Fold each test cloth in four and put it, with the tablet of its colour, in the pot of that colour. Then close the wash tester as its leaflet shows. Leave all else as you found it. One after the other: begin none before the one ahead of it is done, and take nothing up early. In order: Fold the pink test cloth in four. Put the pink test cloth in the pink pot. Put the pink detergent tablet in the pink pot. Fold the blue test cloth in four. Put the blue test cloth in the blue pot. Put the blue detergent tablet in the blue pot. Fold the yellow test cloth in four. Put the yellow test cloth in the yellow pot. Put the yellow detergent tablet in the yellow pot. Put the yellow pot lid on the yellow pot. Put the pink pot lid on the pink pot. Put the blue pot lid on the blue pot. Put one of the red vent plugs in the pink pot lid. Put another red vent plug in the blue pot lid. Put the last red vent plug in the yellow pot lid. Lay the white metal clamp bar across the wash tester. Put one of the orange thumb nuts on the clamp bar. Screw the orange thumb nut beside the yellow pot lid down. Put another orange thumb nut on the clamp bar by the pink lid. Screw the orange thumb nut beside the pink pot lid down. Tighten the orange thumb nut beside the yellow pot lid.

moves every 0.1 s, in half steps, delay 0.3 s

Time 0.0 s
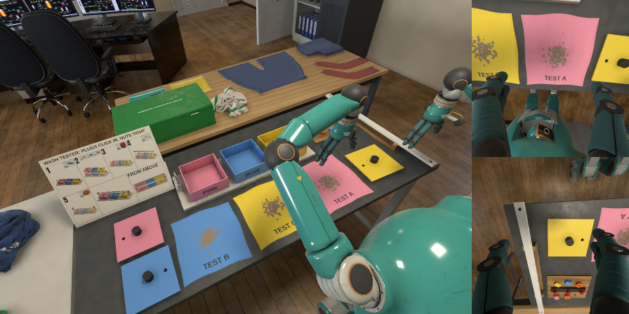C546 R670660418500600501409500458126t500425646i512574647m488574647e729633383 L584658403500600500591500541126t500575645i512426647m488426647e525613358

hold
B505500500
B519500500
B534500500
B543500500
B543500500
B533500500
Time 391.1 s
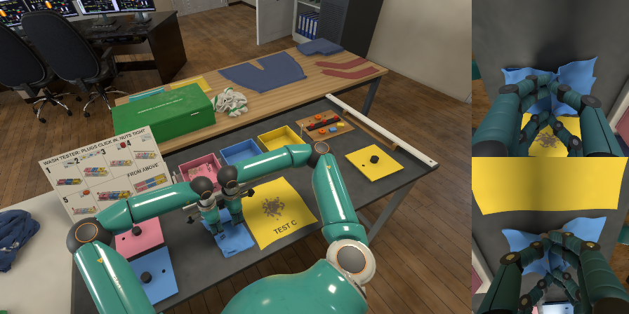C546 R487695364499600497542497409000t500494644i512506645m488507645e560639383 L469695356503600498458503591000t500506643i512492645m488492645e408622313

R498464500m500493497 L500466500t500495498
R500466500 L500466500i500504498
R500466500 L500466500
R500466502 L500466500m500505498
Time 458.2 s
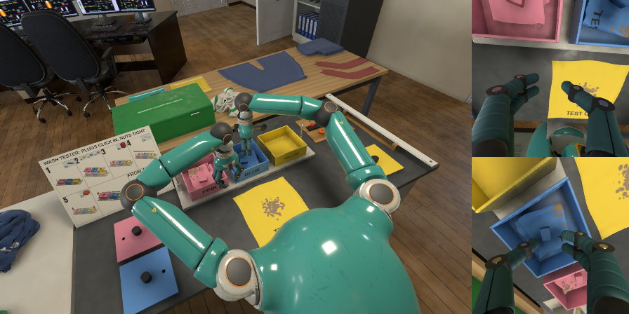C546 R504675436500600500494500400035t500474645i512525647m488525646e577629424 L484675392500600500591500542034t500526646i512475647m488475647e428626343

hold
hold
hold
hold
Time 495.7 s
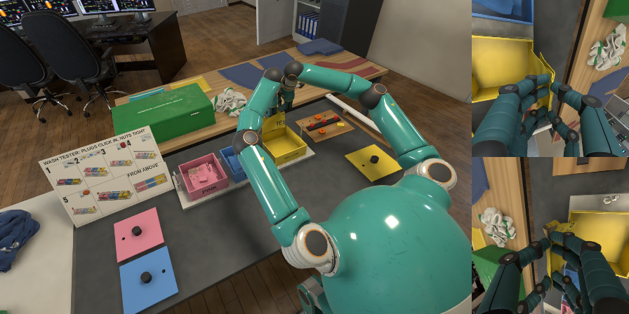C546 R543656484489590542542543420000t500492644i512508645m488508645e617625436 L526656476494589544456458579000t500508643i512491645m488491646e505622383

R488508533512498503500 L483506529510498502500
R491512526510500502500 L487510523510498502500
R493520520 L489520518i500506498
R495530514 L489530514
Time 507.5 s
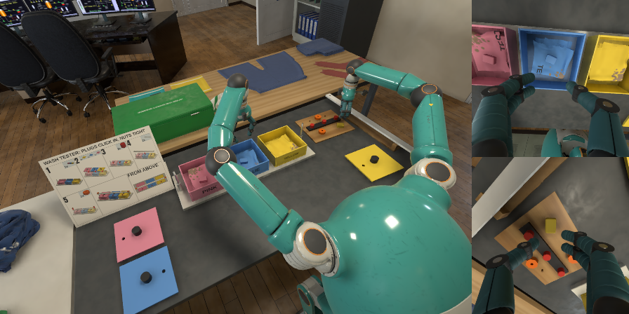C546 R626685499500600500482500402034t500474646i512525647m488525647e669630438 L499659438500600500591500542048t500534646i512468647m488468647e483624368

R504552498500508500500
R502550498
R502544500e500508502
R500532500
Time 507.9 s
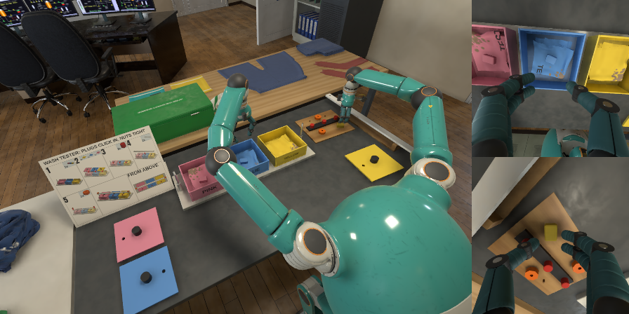C546 R627696499500600500477500403034t500474646i512525647m488525647e671634438 L499659438500600500591500542048t500534646i512468647m488468647e483624368

R500520498
hold
R500502500
hold
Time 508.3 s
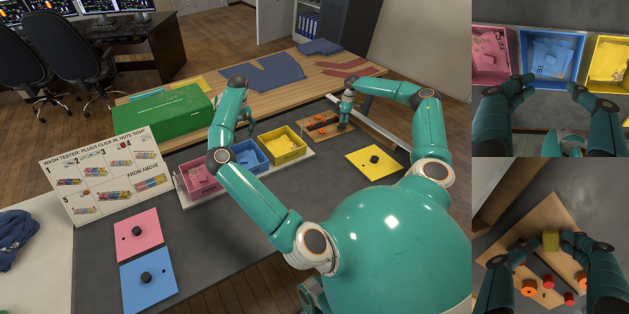C546 R627703499500600500476500403034t500474646i512525647m488525647e671636439 L499659438500600500591500542048t500534646i512468647m488468647e483624368

hold
Rt500504500i500496500m500496500
Rt500505500i500495500m500495500
Rt500505500i500495500m500495500
Rt500505500i500495500m500495500
Rt500505500i500495500m500495500
Rt500501500i500499500m500498500
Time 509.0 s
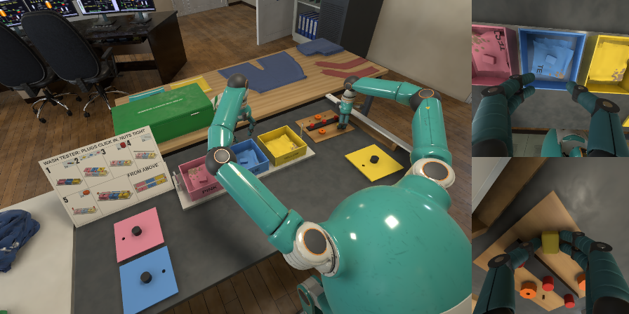C546 R627703499500600500476500403026t500478646i512521647m488521647e671636439 L499659438500600500591500542048t500534646i512468647m488468647e483624368

Rt500504498i500497499m500497499
Rt500509497i500494498m500494498
Rt500512496i500491497m500492497
Rt500511496
Rt500511496i500491497m500491497
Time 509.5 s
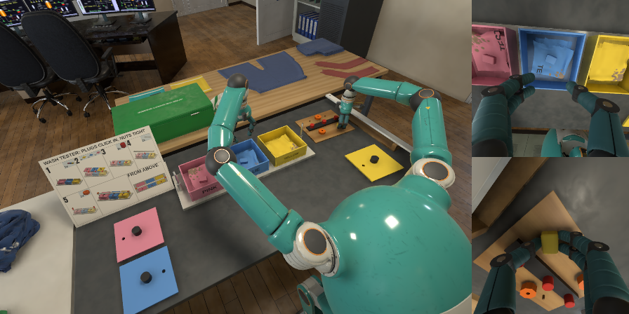C546 R627703499500600500476500403023t500479645i512519647m488519647e671636439 L499659438500600500591500542048t500534646i512468647m488468647e483624368

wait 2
R500490500
R500478500
R498458500
R494440500
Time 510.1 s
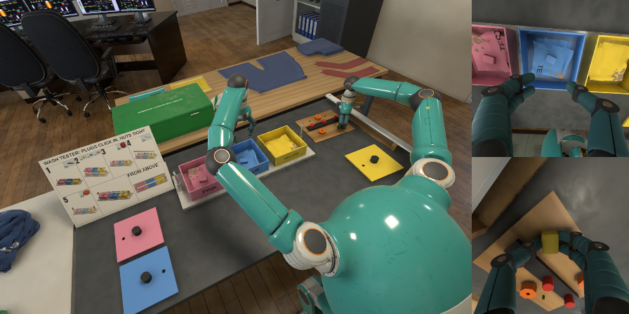C546 R627702499500600500476500403021t500480645i512519647m488519647e671636439 L499659438500600500591500542048t500534646i512468647m488468647e483624368

R488432497500502500500
R480432493500506500500
R469434486500510500500e482472497
R455436480500510500500e474468499
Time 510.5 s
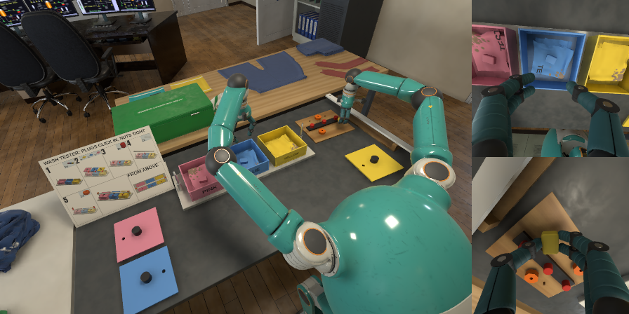C546 R626691498500600500476500403021t500480645i512519647m488519647e670632438 L499659438500600500591500542048t500534646i512468647m488468647e483624368

R439440473500510498500e468470498
R429444469500510498500e462474500
R424450466500510500500e458474500
R420456464500512502500e454476502
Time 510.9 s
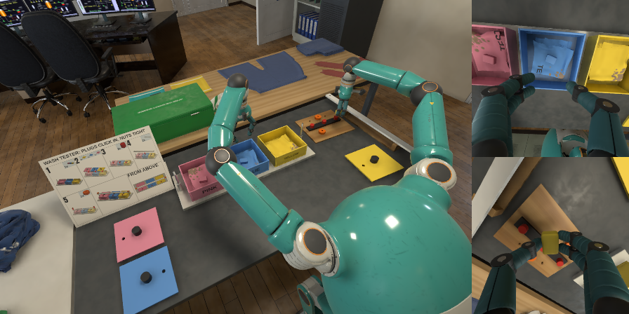C546 R617677494500600500468500405021t500480645i512519647m488519647e665626437 L499659438500600500591500542048t500534646i512468647m488468647e483624368

R420464462500512500500e452478500
R422474464498510500500e450482500
R424482466498514500500e452486498
R424488466500518502500e452488500
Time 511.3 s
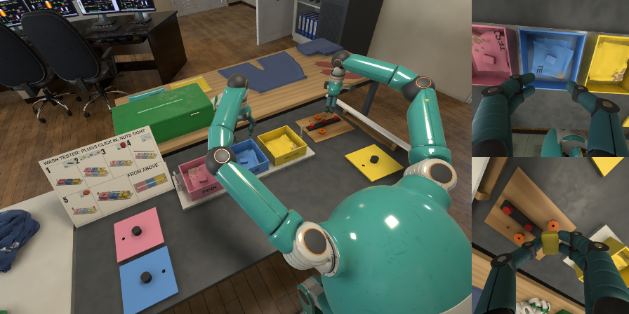C546 R600667486500600501461501408021t500480645i512519647m488519647e655621438 L499659438500600500591500542048t500534646i512468647m488468647e483624368

R424494464500520500500e450490498
R422494464500522500500e444490495
R420494464500522502500e442490493
R422496464500522502500
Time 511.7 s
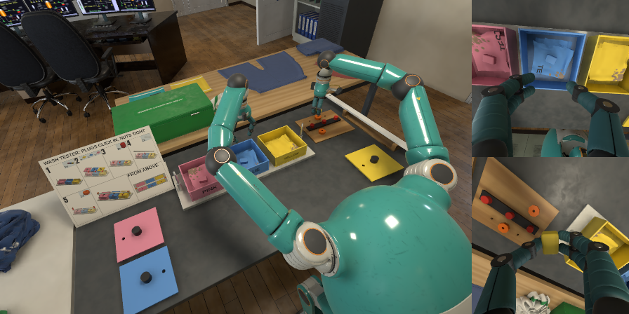C546 R583664478500600500449500414021t500480645i512519647m488519647e644618437 L499659438500600500591500542048t500534646i512468647m488468647e483624368

R422502464500524500500
R422508464500526500500
R420518462500530500500e435502487
R422530462500532500500e437504485
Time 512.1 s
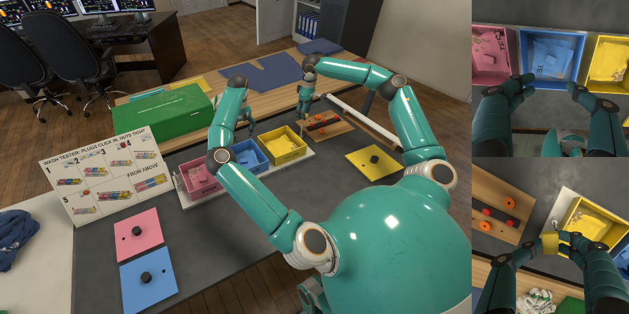C546 R566663470500600500435500424021t500480645i512519647m488519647e631616436 L499659438500600500591500542048t500534646i512468647m488468647e483624368

R433540469500530502500
R449548478500530502500
R467554484500528500500
R478558489500522500500
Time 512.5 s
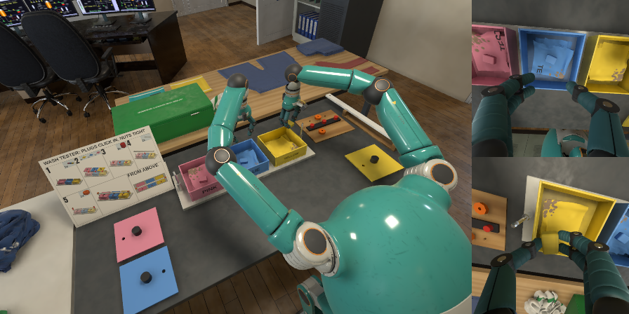C546 R549670463500600500419500441021t500480645i512519647m488519647e617618433 L499659437500600500591500542048t500534646i512468647m488468647e483624368

R488546493500514500500
R496530498500510500500
hold
R500504500
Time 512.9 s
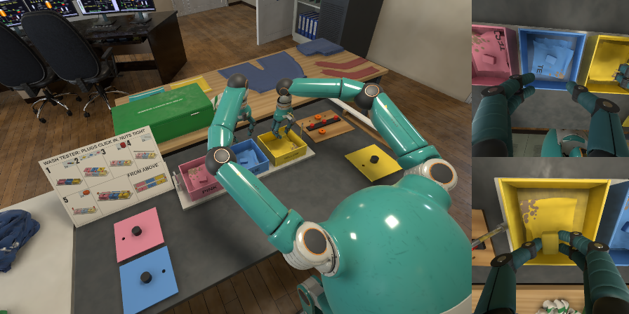C546 R544681460500600500410500455021t500480645i512519647m488519647e613623434 L499659438500600500591500542048t500534646i512468647m488468647e483624368

hold
hold
R500508500
R500518500e500502500
R502532500e502504502
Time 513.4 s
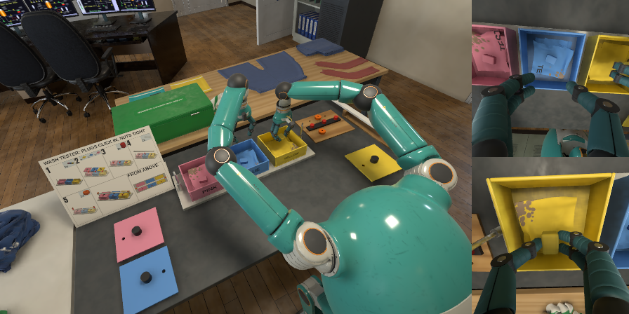C546 R543683460500600500410500457021t500480645i512519647m488519647e613624434 L499659438500600500591500542048t500534646i512468647m488468647e483624368

R500542500
R500550500
R500548500
R500536500
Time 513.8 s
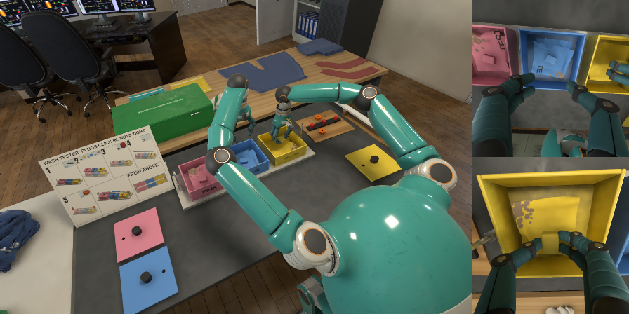C546 R544689460500600500410500457021t500480645i512519647m488519647e613625435 L499659438500600500591500542048t500534646i512468647m488468647e483624368

R500522498
R500512498
hold
hold
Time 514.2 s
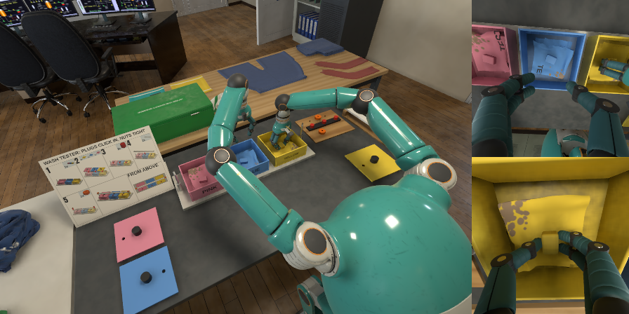C546 R543697460500600500410500457021t500480645i512519647m488519647e613629437 L499659438500600500591500542048t500534646i512468647m488468647e483624368

hold
Rt500510497i500492498m500493498
Rt500503499i500498499m500498499
Rt500496500i500504500m500504500
Rt500494500i500506500m500506500
Rt500494500i500506500m500506500
Ri500504500m500504500
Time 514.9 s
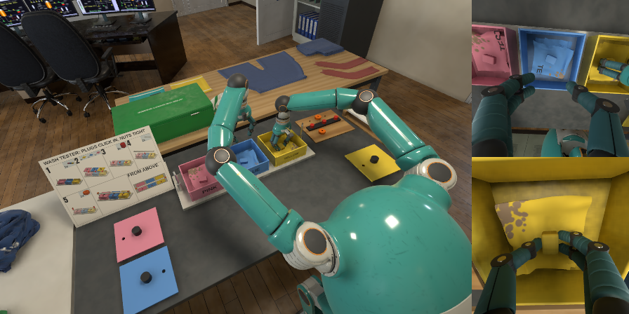C546 R543698460500600500410500457023t500480646i512519647m488519647e614629437 L499659438500600500591500542048t500534646i512468647m488468647e483624368

Rt500499500i500501500
hold
hold
hold
